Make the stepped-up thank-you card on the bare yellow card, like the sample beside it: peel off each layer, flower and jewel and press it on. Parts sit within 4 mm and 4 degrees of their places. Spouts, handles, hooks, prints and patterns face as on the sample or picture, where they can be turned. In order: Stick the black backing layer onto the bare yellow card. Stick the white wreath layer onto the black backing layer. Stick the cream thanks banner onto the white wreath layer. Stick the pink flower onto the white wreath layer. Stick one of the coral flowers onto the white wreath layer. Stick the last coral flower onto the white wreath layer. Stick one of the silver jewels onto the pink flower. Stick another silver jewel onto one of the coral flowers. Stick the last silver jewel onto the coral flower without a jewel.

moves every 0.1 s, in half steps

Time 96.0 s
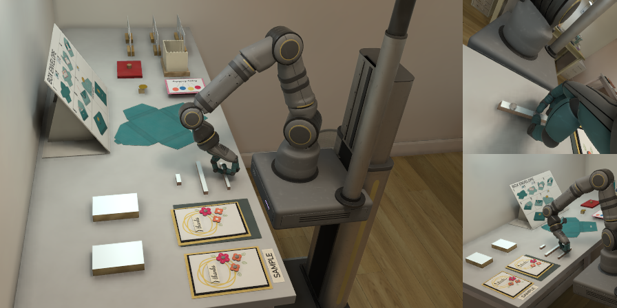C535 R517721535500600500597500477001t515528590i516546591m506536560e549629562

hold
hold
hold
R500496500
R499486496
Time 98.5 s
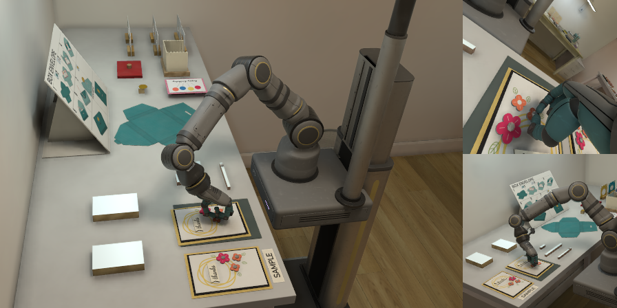C535 R512721487500600500599500483000t515529591i516546592m505537558e529644547

hold
hold
hold
Rt500501499i500499499
Rt501500500i500499500
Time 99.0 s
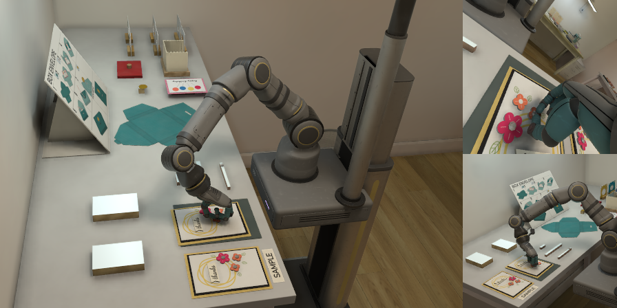C535 R512722487500600500599500483000t515528591i516546592m505537558e528644547

Rt500499500i500501500
Rt500498500i500502500
Rt500497500i500503500
Rt500496500i500504500
Rt500498500i499505500
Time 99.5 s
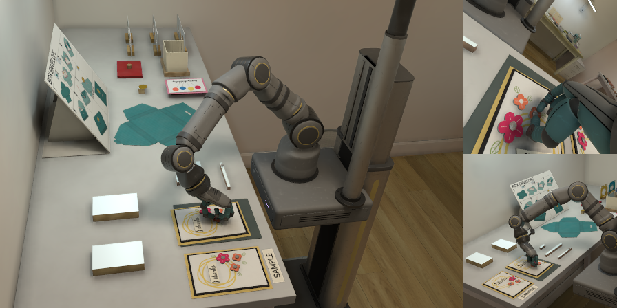C535 R512722487500600500599500483005t515525591i516549592m505537558e528644547

hold
Rt500501500
Ri500500501
R498496500i500499500
R498486500
